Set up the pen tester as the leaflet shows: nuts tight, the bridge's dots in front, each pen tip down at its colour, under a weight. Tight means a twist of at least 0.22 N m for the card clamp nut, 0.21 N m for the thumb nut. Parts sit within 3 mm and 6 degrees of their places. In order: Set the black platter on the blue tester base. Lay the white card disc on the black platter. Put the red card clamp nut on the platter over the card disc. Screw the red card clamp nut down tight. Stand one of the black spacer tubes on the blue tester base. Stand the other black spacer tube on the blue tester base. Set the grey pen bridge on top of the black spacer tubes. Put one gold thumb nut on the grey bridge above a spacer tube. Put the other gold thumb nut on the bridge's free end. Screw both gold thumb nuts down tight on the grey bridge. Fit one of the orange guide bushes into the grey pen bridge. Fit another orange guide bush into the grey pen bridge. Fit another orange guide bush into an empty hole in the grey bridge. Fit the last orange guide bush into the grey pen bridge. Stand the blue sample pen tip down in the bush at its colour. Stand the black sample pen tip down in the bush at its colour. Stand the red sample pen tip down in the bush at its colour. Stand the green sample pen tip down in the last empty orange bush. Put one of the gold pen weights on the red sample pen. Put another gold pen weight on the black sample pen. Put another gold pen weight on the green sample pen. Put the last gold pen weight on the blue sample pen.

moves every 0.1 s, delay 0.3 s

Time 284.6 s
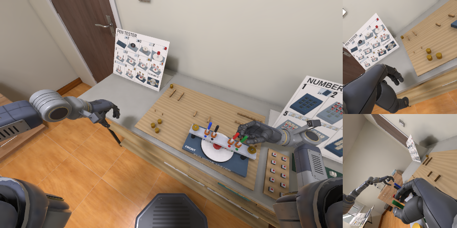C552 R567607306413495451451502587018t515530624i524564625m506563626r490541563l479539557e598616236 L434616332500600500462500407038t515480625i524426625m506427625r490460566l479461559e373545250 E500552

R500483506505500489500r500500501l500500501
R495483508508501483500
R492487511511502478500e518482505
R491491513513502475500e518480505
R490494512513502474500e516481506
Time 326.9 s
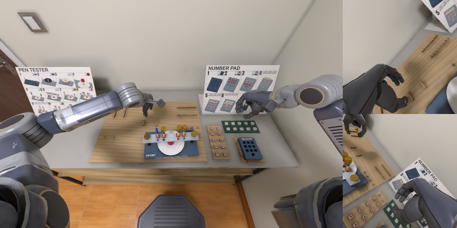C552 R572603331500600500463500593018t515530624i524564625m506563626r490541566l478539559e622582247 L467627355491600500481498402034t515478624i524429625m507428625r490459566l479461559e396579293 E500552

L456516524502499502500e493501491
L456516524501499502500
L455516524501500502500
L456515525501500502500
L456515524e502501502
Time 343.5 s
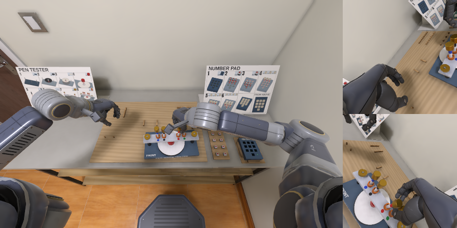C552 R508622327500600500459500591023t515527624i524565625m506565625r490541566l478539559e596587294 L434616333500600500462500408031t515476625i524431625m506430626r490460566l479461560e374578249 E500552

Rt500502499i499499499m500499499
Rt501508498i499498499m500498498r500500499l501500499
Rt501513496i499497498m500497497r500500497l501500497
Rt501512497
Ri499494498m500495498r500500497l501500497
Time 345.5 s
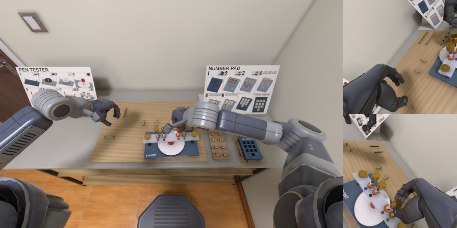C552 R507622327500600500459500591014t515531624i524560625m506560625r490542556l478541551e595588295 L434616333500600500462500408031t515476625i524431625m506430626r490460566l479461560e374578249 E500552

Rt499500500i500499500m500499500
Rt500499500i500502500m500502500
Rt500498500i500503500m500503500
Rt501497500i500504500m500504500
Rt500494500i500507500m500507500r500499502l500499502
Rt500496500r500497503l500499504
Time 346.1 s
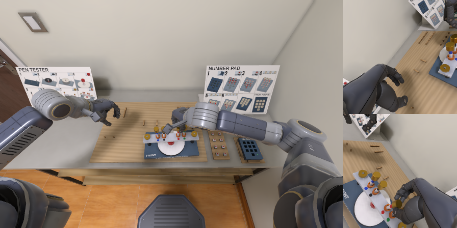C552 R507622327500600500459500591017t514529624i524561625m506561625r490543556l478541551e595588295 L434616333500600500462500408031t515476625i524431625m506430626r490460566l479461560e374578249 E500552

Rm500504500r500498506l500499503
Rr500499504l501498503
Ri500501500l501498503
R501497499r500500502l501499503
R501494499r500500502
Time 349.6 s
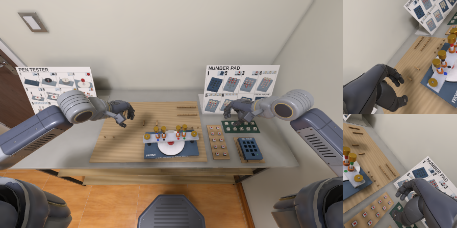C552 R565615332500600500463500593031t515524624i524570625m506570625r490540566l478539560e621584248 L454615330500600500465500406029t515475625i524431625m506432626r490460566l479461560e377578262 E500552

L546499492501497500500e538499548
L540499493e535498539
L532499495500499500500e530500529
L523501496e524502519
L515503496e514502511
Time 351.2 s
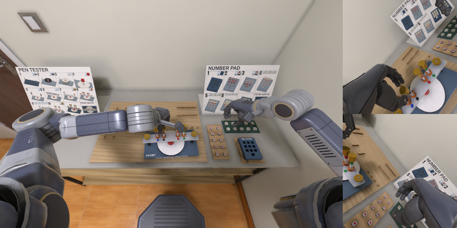C552 R565615332500600500463500593031t515524624i524570625m506570625r490540566l478539560e621584248 L490620325500600500472500404029t515475625i524431625m506432626r490460566l479461560e404580300 E500552

hold
Lt500495500i500504500m500505500
Li500505500m500506500
Lt500495500i500505500m500506500
Lt500495500i500505500m500506499
Lt500495500i500505500m500506499
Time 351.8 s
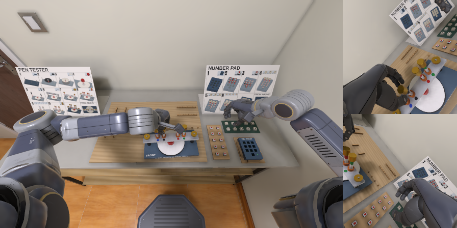C552 R565615332500600500463500593031t515524624i524570625m506570625r490540566l478539560e621584248 L490622325500600500472500404024t515473625i524434625m506434626r490460566l479461560e404582299 E500552

Lt500500499i500505500m500501500
Lt500496499i500501500m500502499
Lt501491498i499502499m500504498r500500499l500500499
Lt501486496i499503498m500506497r500500497l500500497
Lt501490497m500505498l501500497
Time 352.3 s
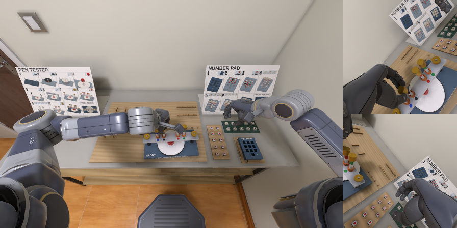C552 R565615332500600500463500593031t515524624i524570625m506570625r490540566l478539560e621584248 L490622325500600500472500404016t515471625i524440626m506439626r490460566l479461560e404582299 E500552

Lr500500497l501499497
Lt500492498r500500497l501499497
Lr500500497
hold
Lm499505498r500499497l500500498
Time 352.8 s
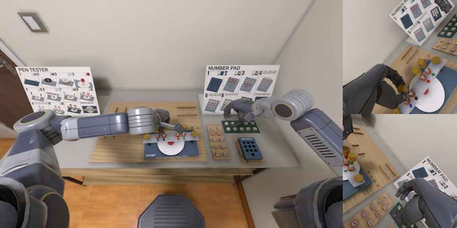C552 R565615332500600500463500593031t515524624i524570625m506570625r490540566l478539560e621584248 L490622325500600500472500404014t515468624i524439625m507439626r490460562l479461556e404582299 E500552

hold
hold
L498498500r500499498l500499499
L496497502
L496498502
Lr499499499l500499499
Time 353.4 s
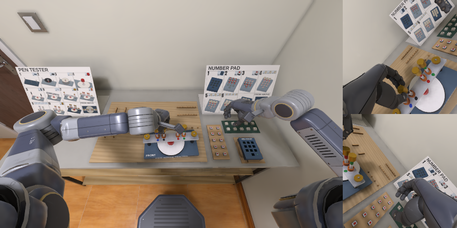C552 R565615332500600500463500593031t515524624i524570625m506570625r490540566l478539560e621584248 L490622325500600500472500404014t515469624i524439625m506439626r490459558l479460553e404582299 E500552

L500501498
hold
L500501498
L500500498
hold
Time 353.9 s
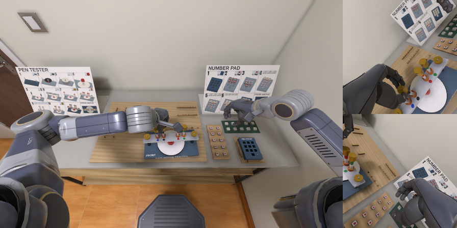C552 R565615332500600500463500593031t515524624i524570625m506570625r490540566l478539560e621584248 L489622326500600500472500404014t515469624i524439625m506439626r490458556l478458551e403581299 E500552

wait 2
Lt499493498i499503499m500504498
Lt500497500i500501500m500502500
Lt500501500i500499500m500499500
Lt500502500i500498500m500498500
Lt500503500i500497500m500497500
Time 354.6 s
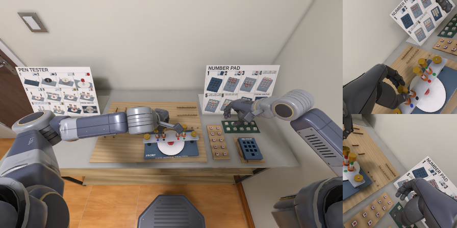C552 R565615332500600500463500593031t515524624i524570625m506570625r490540566l478539560e621584248 L489622326500600500472500404014t515469624i524439625m506439625r490458556l478458551e404582299 E500552

Lt500504500i500496500m500496500
Lt500505500i500494500m500493500r500501504l500500502
Li500495500l500501503
Lr501503504l501503504
Lr500501505l501502505
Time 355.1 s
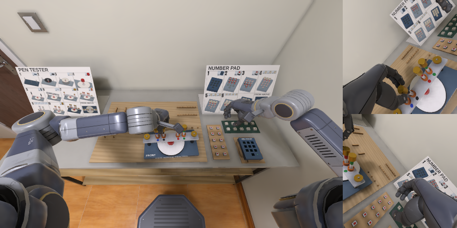C552 R565615332500600500463500593031t515524624i524570625m506570625r490540566l478539560e621584248 L489622326500600500472500404022t515472625i524436625m506436626r490458556l478458551e403582299 E500552

Ll500500503
L499497499r500499503l500500503
L499493499r500500502e500494502
L499488499r500500502e500492503
L499484499l501500501e500490504
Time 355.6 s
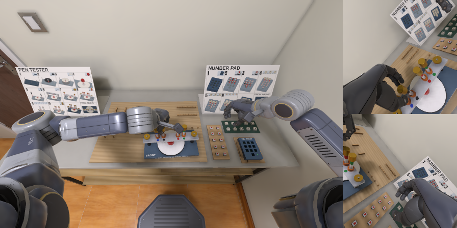C552 R565615332500600500463500593031t515524624i524570625m506570625r490540566l478539560e621584248 L489622326500600500472500404030t515476625i524431625m506430626r490460564l478461557e403582299 E500552

L491486500
L481490501
L469494503500501500500
L458496504500503500500
L451498504500503500500e459498453
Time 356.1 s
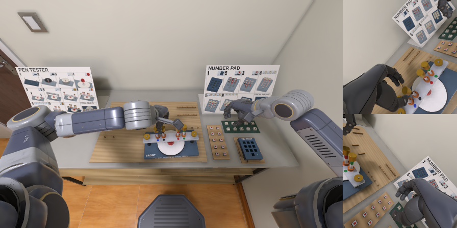C552 R565615332500600500463500593031t515524624i524570625m506570625r490540566l478539560e621584248 L488616326500600500472500404031t515476625i524431625m506430626r490460566l479461559e402578299 E500552

L449499505500503500500e462498448
L448500506500504500500e468498445
L449501505500504500500e474497446
L452501505500503500500e481497452
L457501504500503500500e488499460
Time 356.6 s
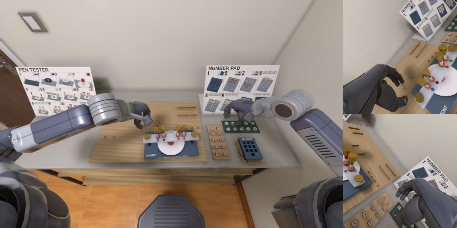C552 R565615332500600500463500593031t515524624i524570625m506570625r490540566l478539560e621585248 L466615329499600500468500405031t515476625i524431625m506430626r490460566l479461559e384577279 E500552

L464500504e493498471
L470500503500501500500
L478500502
L485500501
L493500500
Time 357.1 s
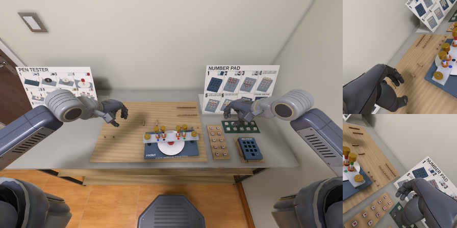C552 R565615332500600500463500593031t515524624i524570625m506570625r490540566l478539560e621584248 L442615332500600500462500407031t515476625i524431625m506430626r490460566l479461559e375576255 E500552

L498500499
hold
hold
hold
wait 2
L501499499
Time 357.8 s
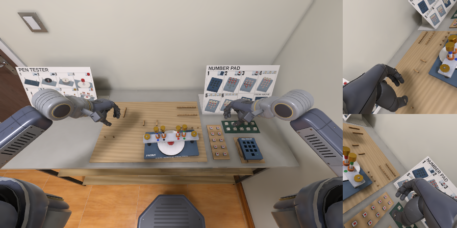C552 R565615332500600500463500593031t515524624i524570625m506570625r490540566l478539560e621584248 L434616333500600500462500408031t515476625i524431625m506430626r490460566l479461559e374576249 E500552

hold
hold
hold
hold
hold
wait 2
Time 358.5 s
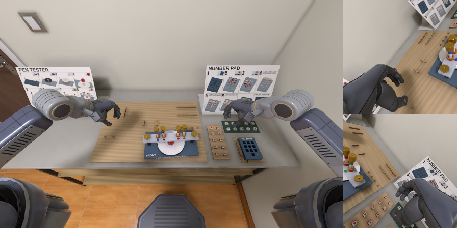C552 R565615332500600500463500593031t515524624i524570625m506570625r490540566l478539560e621584248 L435615333500600500462500408031t515476625i524431625m506430626r490460566l479461559e374576250 E500552

hold
hold
hold
hold
hold
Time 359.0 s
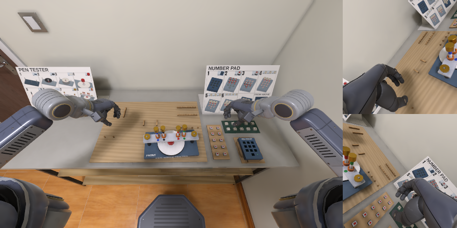C552 R565615332500600500463500593031t515524624i524570625m506570625r490540566l478539560e621584248 L435615333500600500462500408031t515476625i524431625m506430626r490460566l479461559e374576250 E500552

done
